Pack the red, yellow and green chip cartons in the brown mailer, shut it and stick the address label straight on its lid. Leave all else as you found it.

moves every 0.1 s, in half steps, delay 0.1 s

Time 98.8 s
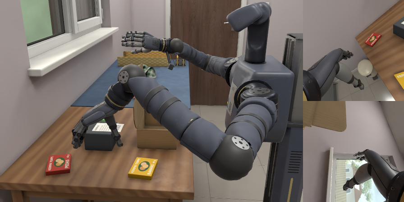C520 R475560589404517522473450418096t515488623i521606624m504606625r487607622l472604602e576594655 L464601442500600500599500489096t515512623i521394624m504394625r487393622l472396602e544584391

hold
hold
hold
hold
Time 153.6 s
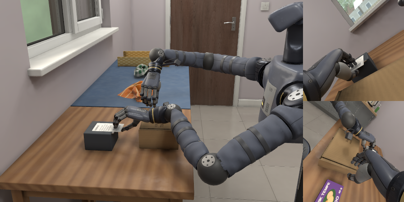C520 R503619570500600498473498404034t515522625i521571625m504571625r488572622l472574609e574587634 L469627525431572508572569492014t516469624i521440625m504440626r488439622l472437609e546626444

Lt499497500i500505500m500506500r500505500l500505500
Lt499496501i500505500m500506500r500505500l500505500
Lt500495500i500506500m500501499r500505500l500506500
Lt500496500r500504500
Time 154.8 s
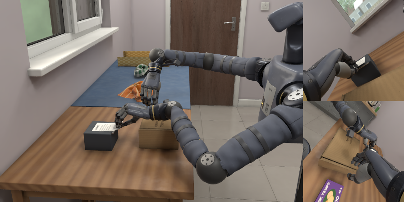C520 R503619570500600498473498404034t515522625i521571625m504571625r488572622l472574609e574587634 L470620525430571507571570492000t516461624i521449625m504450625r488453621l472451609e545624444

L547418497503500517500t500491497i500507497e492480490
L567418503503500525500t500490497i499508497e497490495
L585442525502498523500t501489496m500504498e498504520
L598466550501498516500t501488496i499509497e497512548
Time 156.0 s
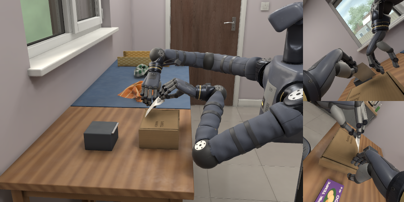C520 R504619570500600498473499404034t515522625i521571625m504571625r488572622l472574609e574586634 L513602546416553508553585495000t515460624i521450625m505450626r488455620l472451609e545626468

hold
Lt502478490i498514493
L500502498
L508514500
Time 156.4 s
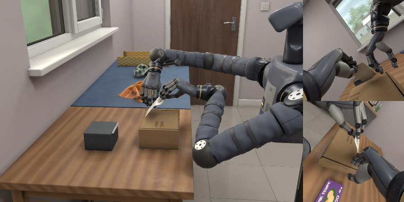C520 R504619570500600498473499404034t515522625i521571625m504571625r488572622l472574609e574586634 L513602546416553508553585495000t516461624i525452625m504450626r488455620l472451609e545626468

L516528499500498500500e506510501
L523542498500496500500e510518500
R499500494 L525552499500496500500m501510495e526538501
R498500467 L523554498e537550497
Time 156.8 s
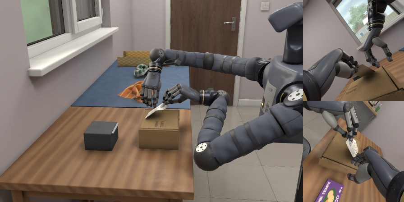C520 R504619570500600498473498404034t515522625i521571625m504571625r488572622l472574609e574586634 L517611546415553506553585496000t515461624i526453624m503450626r488455620l472451609e548631468

R496502436 L521550498e532542494
R494504415 L513540496t503476490i494512494m502510494e524530494
R493504413 L509526498e519524496
R496502430 L504514501
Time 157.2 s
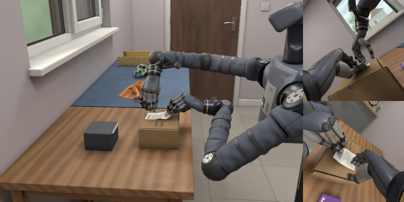C520 R503620556500600499473499404034t515522625i521571625m504571625r488572622l472574609e569586629 L520619546415553506553585496000t515461624i520451625m505450626r488454620l472451609e553638467

R497502453 Lt504477490i501512495m500509495r501502499
R499510475 L500502500
R500518492
R500520500
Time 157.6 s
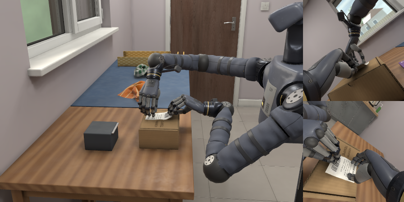C520 R502622547500600499473499404034t515522625i521571625m504571625r488572622l472574609e564587623 L520620546415553506553585496000t515461624i517452624m506450626r488453621l472451609e555639466

R500516502
R500510502
R500508500
hold
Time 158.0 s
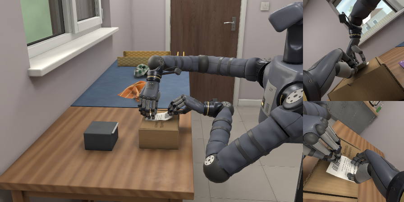C520 R502623547500600499473499404034t515523624i521571625m504571625r488572622l472574609e564588623 L520620546415553506553585496000t515461624i517451625m506450626r488454621l472451609e555639466

hold
R500510502 L496496501500500488500t503482493i502510495m499507496
R500512502 L492494500499500475500t501494498i501503499m499502499r500501500
Rt499499500 L490494500496500469500t500501500i500499500m500499500r500499500l500499500
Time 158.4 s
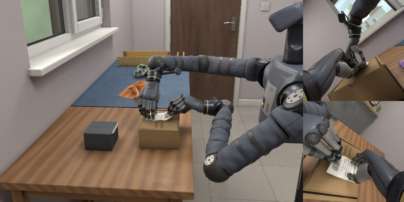C520 R502623547500600499473499404034t515523624i521571625m504571625r488572622l472574609e564588623 L520619546420560506560580495000t515461624i517451624m505450626r488454621l472451609e555639468

L490496500497498465500t500502500i499498500m501498500r500498500l500497500
R500512500498498500500t499499500 L490496500497498463500t500503500i499497500m501497500r500496500l500496500e498490530
L492498500497500465500t500504500i499496500m501495500r500495500l500495500e487480524
L496498501498500471500t500509500i500489501m500490500r500490500l500486500e484478517
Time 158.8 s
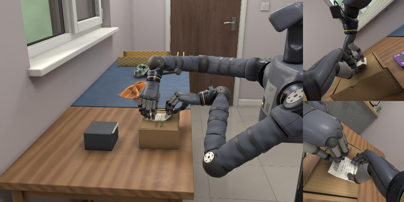C520 R502623547499600498474498404035t515522624i521571625m504571625r488572622l472574609e564588623 L519619546439579504579561494002t515465624i517449624m506447625r488450621l472447609e554637474

L498498500498500479500t500509500i502490501m500490500r500491500l500489500
L504498501499500494500t500508500i502492501m499493500r499490501
L510500500501500506500i503496500
L518500500502502519500t499505500i502498500m499500500
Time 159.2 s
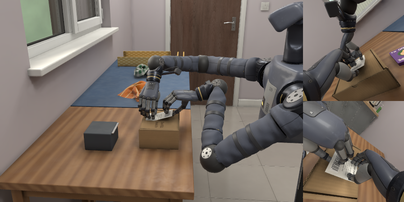C520 R502623547500600498474498404035t516522624i521571625m504571625r488572622l472574609e564588623 L519620546446584503584555494018t516471624i519439625m505438626r488440621l472436609e553636476

L525498497502502529500
Rt497499501 L529498496504500533500t499499501r500499500e515522485
L529500498502498533500t500495501e524530491
L518502500502500521500t500494500e518522493
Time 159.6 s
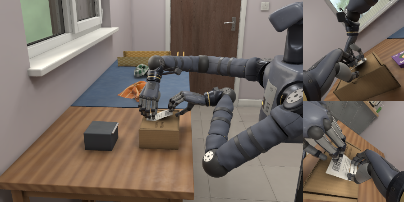C520 R502623547500600498474498404034t516522625i521571625m504572625r488572622l472574609e564588623 L525618545427568505568573495020t515473625i520438625m504438626r487437621l472436609e556640472

L506502501500500508500
L498502500
hold
Rt497499500
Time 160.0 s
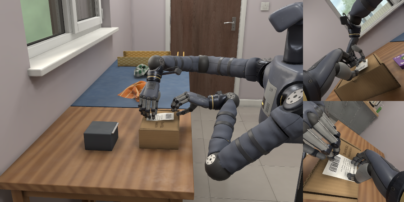C520 R502623547500600498474498404034t516523625i521571625m504572625r488572622l472574609e564588623 L526618545425565505565576495017t515469624i520438625m504438626r487437621l472436609e557641472

hold
hold
L496502501
hold
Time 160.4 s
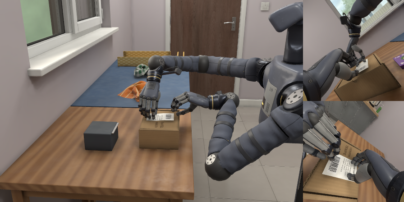C520 R502623547500600499474498404034t515522625i521571625m504572625r488572622l472574609e564588623 L526618545425566505565576495017t515469624i520438625m504438626r487437621l472436609e557641472

Rt497499499
hold
hold
R512512502 L513498498502500511500e513514496
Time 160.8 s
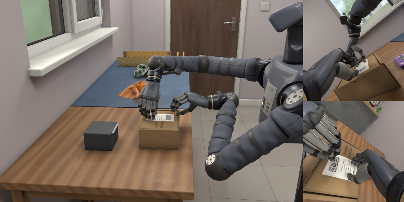C520 R502623547500600498474498404035t515522624i521571625m504571625r488572622l472574609e564588623 L526619545425566505565576495017t515469624i520438625m504438626r487437621l472436609e557641472

R527512499t499502500i500498500 L527496497502500521500e525526495
R541512498t502506500i500495499m500499500 L533494498502500521500e531530498
R551512498t505511499i500493499m500497500 L531490500501500516500e532528502
R554510496t505508499i500496499 L520490500e527522505
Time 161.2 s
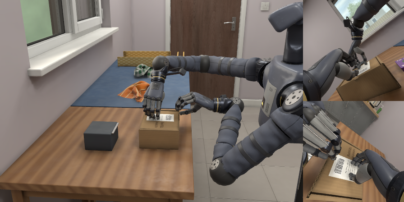C520 R508623546499600498474498404028t511527623i521568625m504571625r488572622l472574609e566588626 L531617545417555506555583496017t515469624i520438625m504438626r487437621l472436609e561645471

R550510496t504502500i499500500m500499500 L510492500e519514506
R542508496t501497501i500503500 L502496498500500500500e510508502
R533508498t500495502m500502501
R520508500t500494502i500503501m500502501
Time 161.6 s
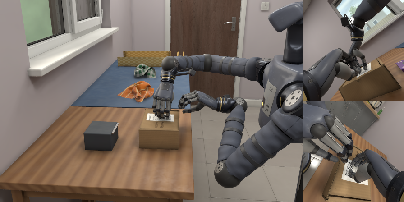C520 R518624545499600498474498404021t514532622i521567624m504569624r488572622l472574609e571588631 L533615544416554506553584496017t515469624i520438625m504438626r487437621l472436609e566649472

Rt501493502i500502501
hold
Rt502493501i500502500
R502504500m500502500 L500496500t500505500i501495500m500495500r500495500l500495500
R502488502t501489502i500506501m500506501r500504500l500504501 L500476500t500513500i501487500m500487500r500489500l500488500e484486511
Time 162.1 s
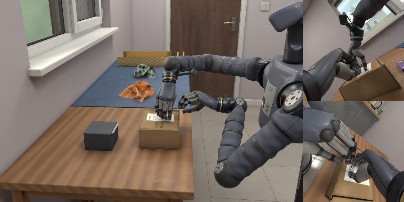C520 R519624545499600498474498404025t514530623i521569625m504569625r488572622l472574609e571588632 L533615544416554506553584496017t515469624i520438625m504438626r487437621l472436609e566649472

R500468508t501482502i500513501m500514501r500512500l501509501 L500454500t500521500i500479500m500484500r500483500l499480500e460462518
R495448527t500480500i500517500m500517500r500515500l501515499 L500448500m500483500l500484500e451450521
R492440549i500514500m500513500r500513500l501510499 L500456500r500489500l501491499e458452518
R491440564i500507499 L500474500i500497500l501496499e475472511
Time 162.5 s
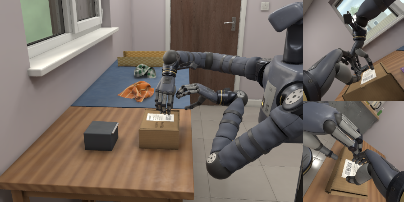C520 R518614551500600498474498404064t515508624i521587626m504587625r488587622l473588609e573584634 L533606544416554506553584496058t515490624i521417625m504417626r487419622l472415609e557640476

R493446564t500497500l500503499 L502490500e491490504
R494458552m500501500 Ll500499500
R495472536
R496486518
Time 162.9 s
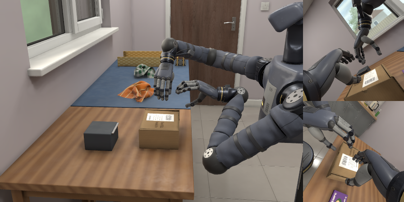C520 R517605562500600498474498404070t515505624i521589625m504589626r488590622l473589609e577582636 L533604544416554506553584496061t515491624i521416625m504416626r487415622l472413609e556638477

hold
R500500498
hold
L500500500
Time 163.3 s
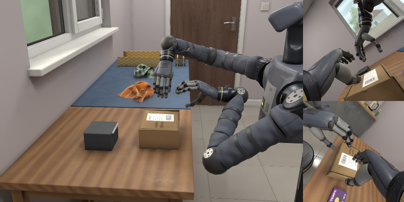C520 R517604563500600498474498404070t515505624i521589625m504589626r488590622l473589609e577581637 L533604544416554506553584496061t515491624i521416625m504416626r487415622l472413609e556638477

R500500500
hold
hold
L502498500
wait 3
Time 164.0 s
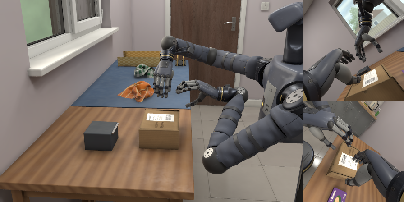C520 R517604563500600498474498404070t515505624i521589625m504589626r488590622l473589609e577581637 L533604545416554506553584496061t515491624i521416625m504416626r487415622l472413609e556638477

hold
hold
hold
hold
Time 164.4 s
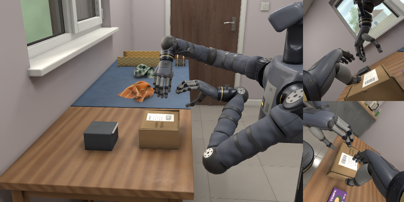C520 R517604563500600498474498404070t515505624i521589625m504589626r488590622l473589609e577581637 L533604545416554506553584496061t515491624i521416625m504416626r487415622l472413609e556638477

hold
hold
hold
hold
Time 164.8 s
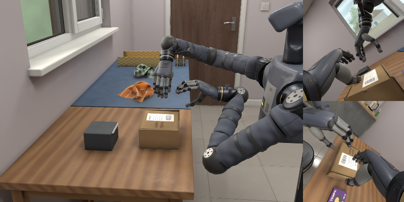C520 R517604563500600498474498404070t515505624i521589625m504589626r488590622l473589609e577581637 L533604545416554506553584496061t515491624i521416625m504416626r487415622l472413609e556638477

done
